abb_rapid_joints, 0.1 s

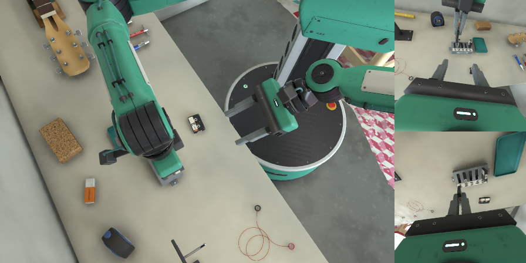R joints 73 61 -64 100 92 -103 -94, 562 -370 119, -9 10 -99, -74 -68 0, 7. L joints 112 0 -112 114 -145 39 -83, 458 -241 153, 40 -71 -58, -85 -53 6, 60. Torso joints 542. Camera 760 -269 796, -39 -8 -92, -24 97 2
T_ROB_R: MoveAbsJ [73.4,60.8,-63.9,100.2,91.6,-103.1,-93.9], vmax, fine, tool0;
T_ROB_R: g_MoveTo 7.0;
T_ROB_L: MoveAbsJ [112.4,-0.4,-112.3,113.8,-145.0,39.2,-82.6], vmax, fine, tool0;
T_ROB_L: g_MoveTo 60.0;
Set_torso [541.6];

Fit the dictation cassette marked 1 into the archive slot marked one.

T_ROB_R: MoveAbsJ [71.4,61.1,-65.7,102.4,84.2,-99.5,-95.7], vmax, fine, tool0;
T_ROB_R: g_MoveTo 0.3;
